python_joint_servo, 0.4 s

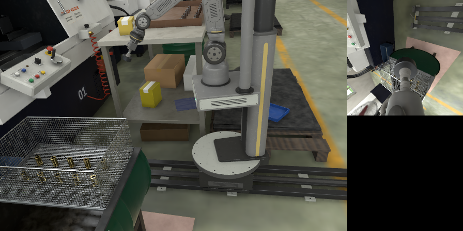R joints 12 -2 12 123 2 26 -98, 510 7 809, 54 1 -84, -83 -12 -54, 0. Torso joints 322. Base. Camera 273 1371 1246, 2 -86 -51, -100 3 -9
arm.servo_j([0.208, -0.032, 0.218, 2.145, 0.029, 0.458, -1.703])
arm.gripper.move(0.000)
torso.move(0.322)
base.move(0.000, 0.000, 0.000)

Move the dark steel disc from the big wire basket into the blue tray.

arm.servo_j([0.207, -0.037, 0.219, 2.146, 0.026, 0.459, -1.698])
base.move(-0.009, 0.001, -0.024)
